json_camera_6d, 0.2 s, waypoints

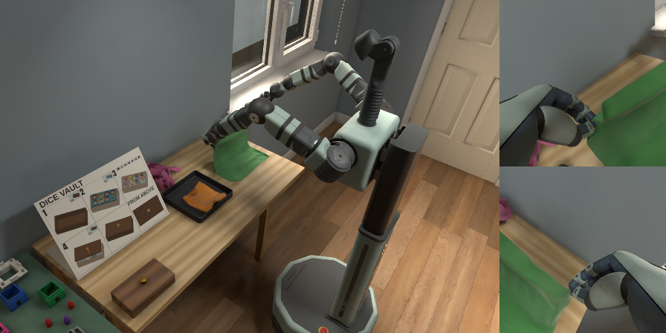R -12 -226 1962, -29 92 25, -86 -36 36, 0, tips 13 38 103, 20 43 105, 4 41 103, -8 36 47. L -159 -97 1814, 17 55 82, 77 45 -46, 0, tips 13 -36 103, 20 -46 104, 6 -45 104, -8 -36 47. Base. Camera 1194, 8 -78 -62
{"right": {"position": [-0.012, -0.226, 1.962], "rotation": [-0.426, 0.116, -0.897, -0.858, -0.365, 0.361], "gripper": 0.000, "thumb": [0.013, 0.038, 0.103], "index": [0.020, 0.043, 0.105], "middle": [0.004, 0.041, 0.103], "ring": [-0.008, 0.036, 0.047]}, "left": {"position": [-0.159, -0.097, 1.814], "rotation": [0.620, -0.702, 0.352, 0.767, 0.447, -0.460], "gripper": 0.000, "thumb": [0.013, -0.036, 0.103], "index": [0.020, -0.046, 0.104], "middle": [0.006, -0.045, 0.104], "ring": [-0.008, -0.036, 0.047]}, "base": [0.000, 0.000, 0.000]}

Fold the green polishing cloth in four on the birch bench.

{"right": {"position": [-0.012, -0.225, 1.961], "rotation": [-0.426, 0.116, -0.897, -0.858, -0.366, 0.360], "gripper": 0.000, "thumb": [0.014, 0.047, 0.099], "index": [0.018, 0.039, 0.103], "middle": [0.004, 0.038, 0.102], "ring": [-0.008, 0.035, 0.047]}, "left": {"position": [-0.159, -0.098, 1.813], "rotation": [0.619, -0.702, 0.352, 0.768, 0.448, -0.458], "gripper": 0.000, "thumb": [0.014, -0.043, 0.099], "index": [0.019, -0.041, 0.102], "middle": [0.005, -0.040, 0.102], "ring": [-0.008, -0.035, 0.048]}, "base": [0.000, 0.000, 0.000]}
